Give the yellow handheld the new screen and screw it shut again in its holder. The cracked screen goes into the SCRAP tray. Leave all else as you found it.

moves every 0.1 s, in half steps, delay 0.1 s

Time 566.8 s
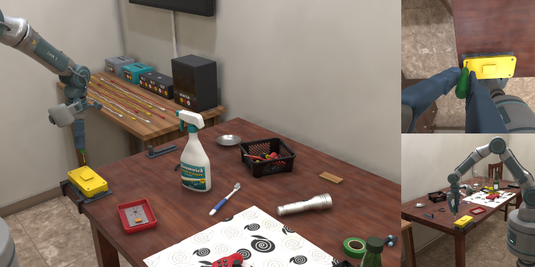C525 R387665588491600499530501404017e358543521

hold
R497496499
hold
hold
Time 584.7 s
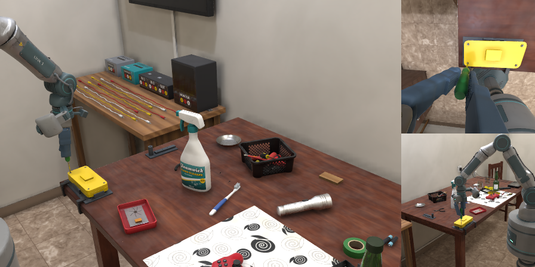C525 R377668579489599500539505408017e354539516

R494500500500546500500
R490500501500588500500
R488500502500612500500
R489500504500618500500
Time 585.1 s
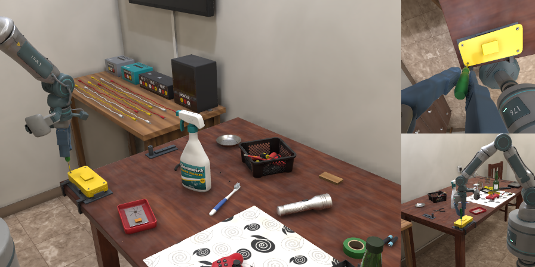C525 R376668579490599505500505400017e353538515

R491500505501618502500
R494500506501618502500
R496500508501618502500
R498500507500618500500
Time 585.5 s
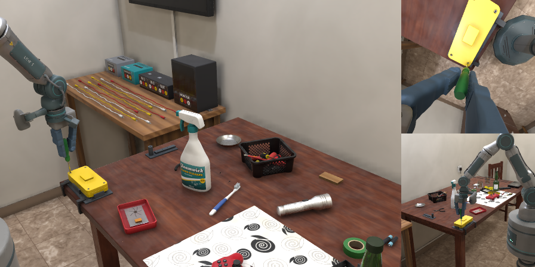C525 R375668581497599510426505433017e350536513

R498500507502618499500
R500500506503618501500
R502500508503618501500
R506500506501618502500
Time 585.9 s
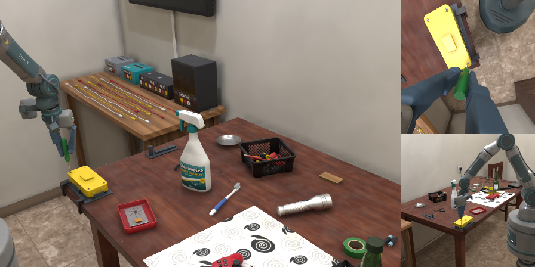C525 R375668582506599510401505509017e348536513

R506500504500618500500
R507500502502618499500
R508500499502618499500
R508500498502616499500
